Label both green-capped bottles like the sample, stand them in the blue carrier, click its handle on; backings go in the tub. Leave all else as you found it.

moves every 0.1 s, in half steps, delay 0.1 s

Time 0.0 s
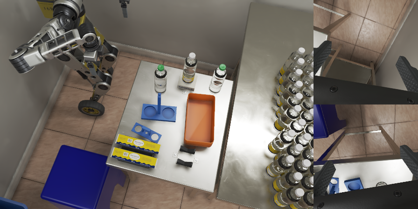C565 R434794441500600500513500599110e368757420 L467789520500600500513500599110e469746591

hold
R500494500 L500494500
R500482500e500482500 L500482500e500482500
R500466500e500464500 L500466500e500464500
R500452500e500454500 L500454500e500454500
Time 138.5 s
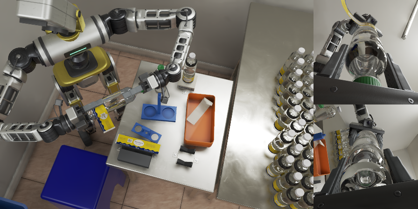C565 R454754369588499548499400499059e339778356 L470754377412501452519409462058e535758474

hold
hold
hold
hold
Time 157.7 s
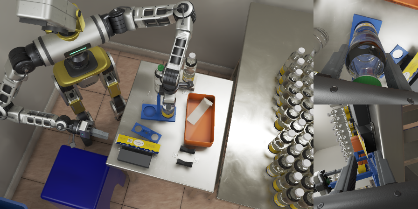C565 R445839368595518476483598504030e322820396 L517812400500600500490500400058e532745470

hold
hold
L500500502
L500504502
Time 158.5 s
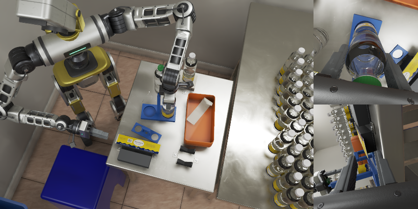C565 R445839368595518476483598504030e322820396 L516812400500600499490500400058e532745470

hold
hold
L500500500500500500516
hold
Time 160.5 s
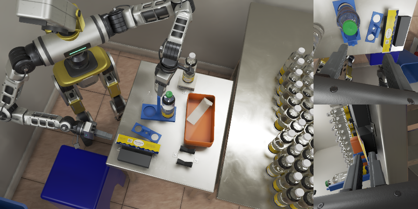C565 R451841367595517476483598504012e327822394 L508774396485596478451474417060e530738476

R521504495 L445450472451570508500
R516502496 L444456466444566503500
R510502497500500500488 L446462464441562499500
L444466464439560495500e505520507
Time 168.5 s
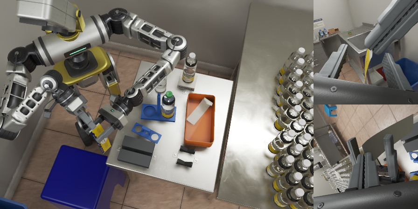C565 R446754347557564449452577542001e363763351 L443760340433500426432542561060e524760438

L500500500500500500460
L500500500500500500460
L502500500500500500481
hold
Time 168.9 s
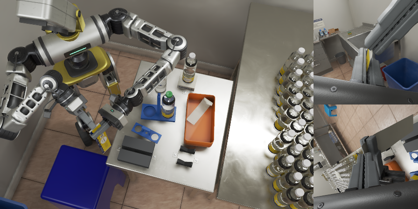C565 R446754347557564449452577543001e363763351 L444759340433500426432542561002e524760438

hold
hold
hold
hold
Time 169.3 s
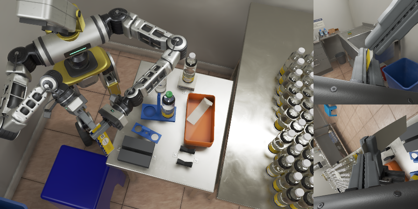C565 R446754347557564449452577543001e363763351 L444760340433500426433542561002e524760438

hold
hold
L502500500493500491500
R500500500500500500515 L502498498483500480500
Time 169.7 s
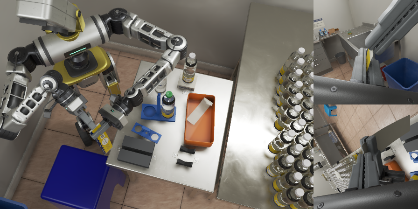C565 R446754347557564449452577543001e363763351 L444760340433500426433543560002e524760438

L504496497471500470500
L506496497466502463500
R503500504 L505496495471500466500
R507500509 L504496497478500475500
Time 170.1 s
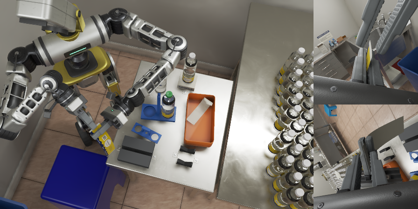C565 R446754347557564449452577543016e363763351 L445759339433500426448571547002e524761438

R512500514 L500498500488500486500
R515500518e508482501
R515500516e506480501
R510500511500500500484e504484501
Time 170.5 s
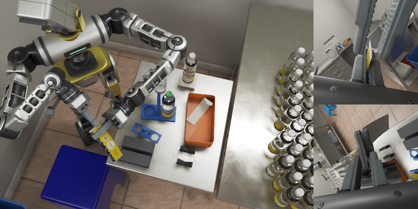C565 R449754350557564449452577542016e365760351 L445758339433500426452577543002e524760438

Re498492500
hold
R500500500
hold
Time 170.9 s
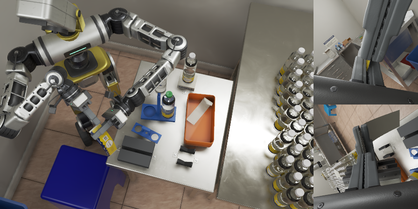C565 R450754351557564449452577542001e365759351 L445758339433500426452576543002e524760438

hold
hold
hold
hold
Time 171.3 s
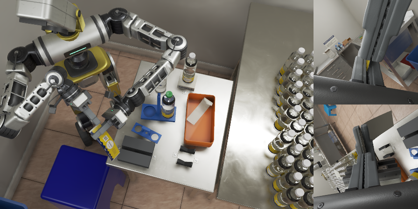C565 R450754351557564449452577543001e365759351 L445758339433500426452576543002e524760438

hold
R503496495527514506500e519476503
R507494491556528510500e524442509
R508496487571536513500e522432513
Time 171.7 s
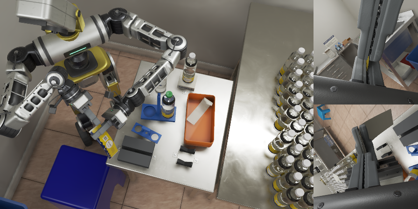C565 R450754350549576458454564561001e368753352 L445758339433500426452576543002e524760438

R504498485567536512500e528454512
R500498488523514503500
R501500492471486492500
R499500496429466487500
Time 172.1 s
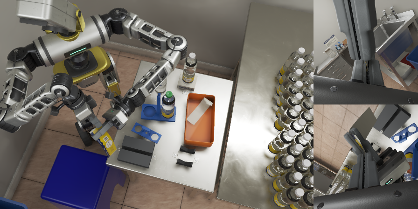C565 R451754349543584468458550576001e369748353 L445758338433501425452576544002e523760438

R498498500406454482500 L497500505
R497502505396448479500
R495504507394446480500
R492510503396446479500
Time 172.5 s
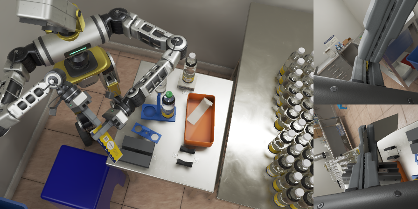C565 R450754350570542442453588507001e352758352 L445758338433500426452576543002e524761438

R490514500398448479500
R491512495402450481500
R495508495404452482500
R497506496411456485500
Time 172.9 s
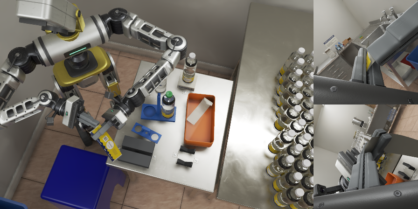C565 R449756350592493461478571433001e329775360 L445758338433500425452576543002e523760438

R497506496419460488500
R499504496424464489500
R497506494446478492500
R497504494473492496500 L497506505502502500500
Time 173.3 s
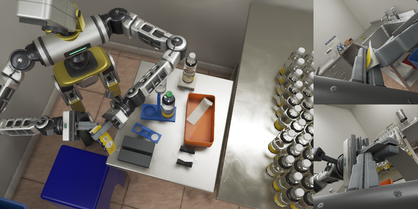C565 R449757350596474494503533406001e326787364 L445758338434500425452577542002e523761438

hold
hold
hold
hold
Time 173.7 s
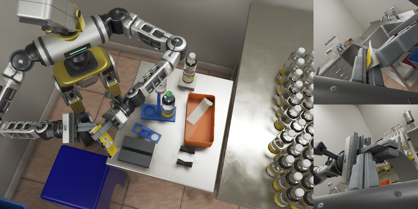C565 R449758350596473497505528404001e328792365 L445758338433499425452577542002e523761438

hold
R500498498498502498511
R498498498
R493500497
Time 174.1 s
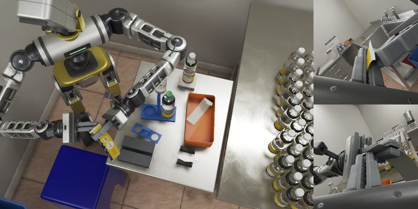C565 R449757351596473498506528404011e328792365 L445758338433500425452577542002e523761438

R485502494
R475504496498506500500 L499500506
R471504494504508501504
R475500498521516507500
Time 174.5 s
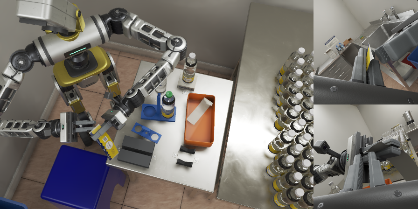C565 R445758350596473496504529404015e325792367 L445759338433500426453577543002e523761438

R482492503536522511500
R486486500544528511500e472404492
R488490498548530513500e491424491
R488492500553530516500
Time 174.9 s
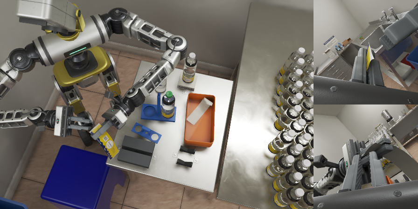C565 R442756350595484474486553417015e318778367 L445758339433500426452577543002e524761438

R488492502557532518500
R488492504559534517500
R490494502560534519500
R495494497560534519500
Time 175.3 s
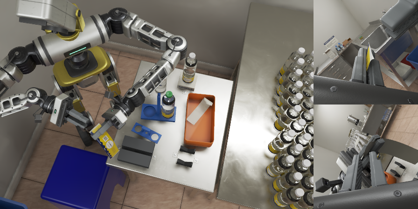C565 R439754350584516449458580457015e325763361 L445759339433500426452577543002e524761438

R503494491561534517500
R506494487561534517500
R508494487559534517500
R509494491559534517500
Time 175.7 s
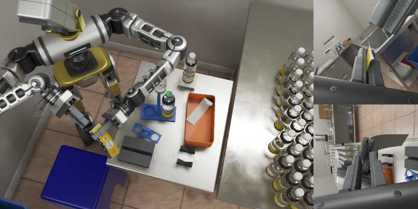C565 R440752348566551445443582507015e341752355 L445759339433500426452577543002e524761438

R509492493559534517500
R507492495553530516500e561458499
R504494497540522512500
R502496500523514507500
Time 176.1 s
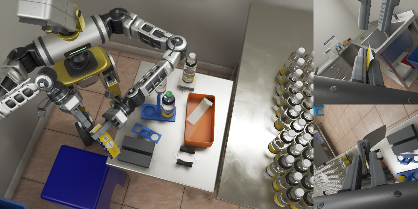C565 R441751347548577457440564549015e354743355 L445759339433500426452577543002e524761438

R500500500509506503500
hold
R500500498
hold
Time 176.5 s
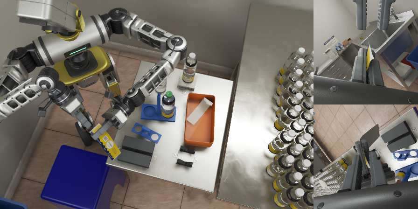C565 R441751347545579459441561553015e355742355 L445758339433500426452577543002e524761438

hold
hold
hold
hold
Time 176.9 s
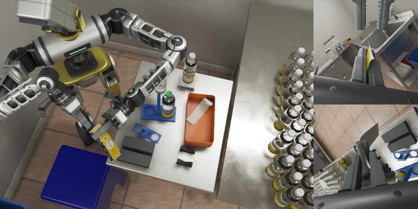C565 R442751347546579459441561552015e355742355 L445759339433500426452577543002e524761438

hold
hold
hold
hold
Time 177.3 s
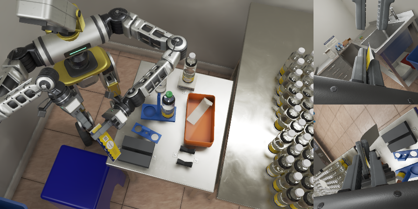C565 R442751347546579459441561552015e355742355 L445759339433500426452577543002e524761438

hold
R507502507495500495500
R516506514490500489500
R523508521485500484500
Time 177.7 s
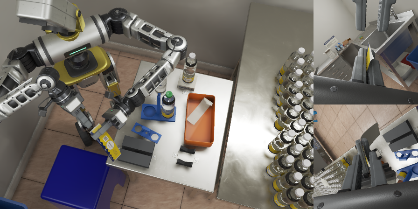C565 R443751348549576456444566550015e355743354 L445759339433500426452577543002e524761438

R530510524483500480500
R527512516485500484500
R521512507493500491500
R516510498497500496500
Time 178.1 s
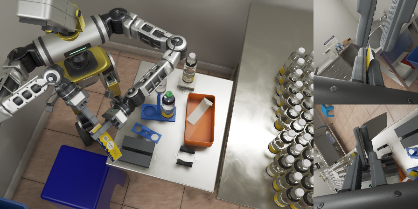C565 R448754352556565449451576543015e356745354 L445759339433500426452577543002e524761438

R509508495
R503506495
hold
R500500498
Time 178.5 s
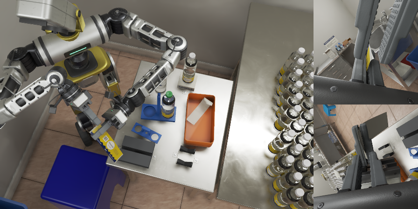C565 R450755351557565449452576543015e357746353 L445759339433500426452577543002e524761438

R500500498500500500486
R500500500
hold
hold
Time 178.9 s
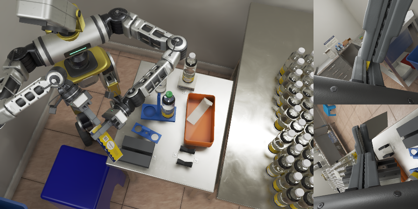C565 R450755351557565449452576543001e357746353 L445759339433500426452577543002e524761438

hold
hold
hold
hold
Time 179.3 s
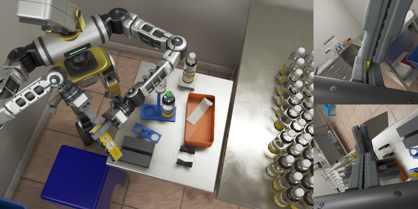C565 R450755351557565449452576543001e357746353 L445759339433500426452577543002e524761438

R500504498456478492500
R497506496415456485500
R493510495400448481500
R495510495402448481500
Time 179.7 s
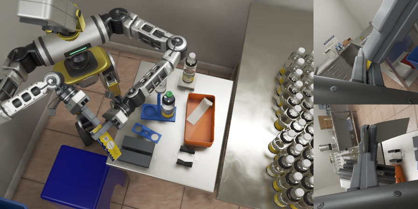C565 R450755350572538442454589500000e349751353 L445759338433500426452577543002e524761438

R497510494408452484500
R495506493415456485500
R497508494431466488500
R499510494463482496500
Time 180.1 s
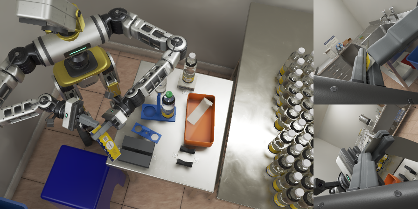C565 R449757350593491463479568430000e327770360 L445759338433500426452577543002e523761438

R499506492490496502500
R499504492500502502500
hold
hold
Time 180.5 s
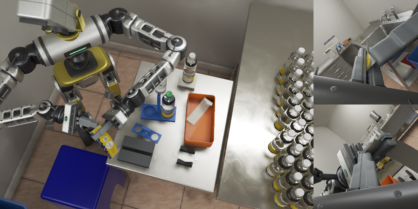C565 R449757350594489467481565426000e326771361 L445759338433500426452577543002e523761438

hold
hold
hold
hold
